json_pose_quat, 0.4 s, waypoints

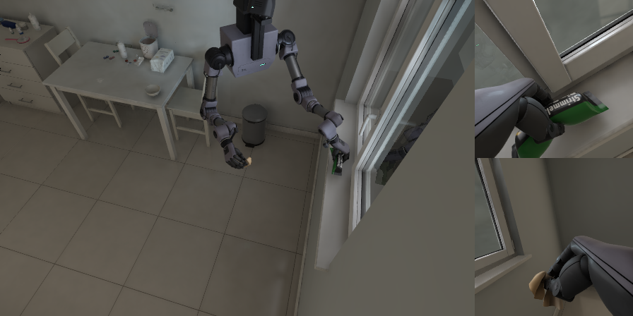R 580 -298 345, 65 51 -56, 74 -58 34, 0, tips 16 32 124, 20 44 123, 5 40 121, -11 47 122, -28 48 109. L 738 202 281, 13 -5 -99, -65 -75 -5, 14, tips 16 -29 125, 21 -57 126, 5 -58 125, -11 -53 122, -29 -53 109. Base. Camera 1412 -724 1565, -57 26 -78, 42 91 -1
{"right": {"position": [0.580, -0.298, 0.345], "rotation": [0.056, -0.758, -0.455, -0.464], "gripper": 0.000, "thumb": [0.016, 0.032, 0.124], "index": [0.020, 0.044, 0.123], "middle": [0.005, 0.040, 0.121], "ring": [-0.011, 0.047, 0.122], "little": [-0.028, 0.048, 0.109]}, "left": {"position": [0.738, 0.202, 0.281], "rotation": [0.001, 0.934, -0.350, 0.072], "gripper": 0.014, "thumb": [0.016, -0.029, 0.125], "index": [0.021, -0.057, 0.126], "middle": [0.005, -0.058, 0.125], "ring": [-0.011, -0.053, 0.122], "little": [-0.029, -0.053, 0.109]}, "base": [0.000, 0.000, 0.000]}

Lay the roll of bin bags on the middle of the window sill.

{"right": {"position": [0.579, -0.298, 0.345], "rotation": [0.057, -0.758, -0.455, -0.464], "thumb": [0.020, 0.067, 0.107], "index": [0.019, 0.027, 0.114], "middle": [0.005, 0.037, 0.119], "ring": [-0.011, 0.048, 0.122]}, "left": {"position": [0.745, 0.211, 0.250], "rotation": [0.001, 0.934, -0.349, 0.074], "gripper": 0.000, "thumb": [0.016, -0.033, 0.124], "index": [0.021, -0.054, 0.125], "ring": [-0.011, -0.051, 0.121], "little": [-0.029, -0.052, 0.109]}}
